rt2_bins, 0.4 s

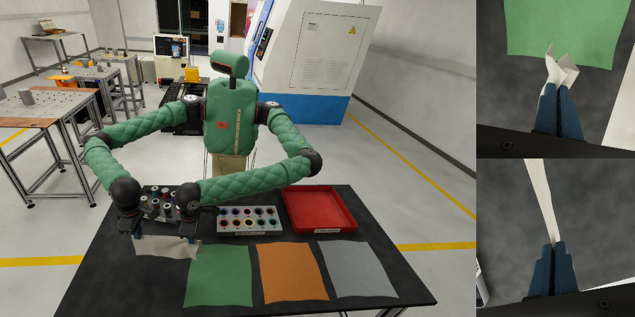R 877 -280 1046, 0 0 -100, 100 -1 0, 2. L 879 -87 1046, 0 0 -100, 100 -1 0, 2. Base. Camera 1382 45 1747, -83 1 -56, -3 100 7

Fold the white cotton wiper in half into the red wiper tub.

0 119 143 129 128 128 120 255 124 145 130 128 128 119 255 128 128 128
